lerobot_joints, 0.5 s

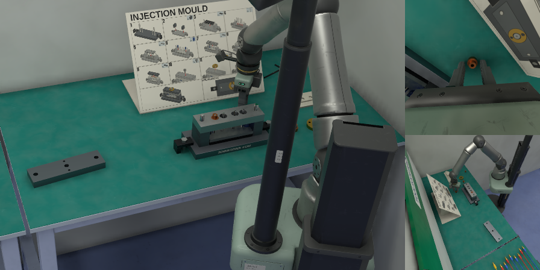R joints -17 40 11 99 -10 42 -46, 527 232 26, 0 0 -100, 98 -19 0, 30. Torso joints 470. Base. Camera -1151 245 1173, 79 5 -61, 11 -99 7
{"j1.pos": -17.4, "j2.pos": 39.6, "j3.pos": 10.9, "j4.pos": 98.7, "j5.pos": -10.3, "j6.pos": 42.5, "j7.pos": -45.9, "grip.pos": 27, "t1.pos": 469.6, "forward.pos": 0.0, "left.pos": 0.0, "turn_left.pos": 0.0}

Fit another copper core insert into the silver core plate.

{"j1.pos": -17.5, "j2.pos": 38.1, "j3.pos": 11.0, "j4.pos": 98.5, "j5.pos": -10.2, "j6.pos": 44.3, "j7.pos": -45.8, "grip.pos": 0, "t1.pos": 469.7, "forward.pos": 0.0, "left.pos": 0.0, "turn_left.pos": 0.0}
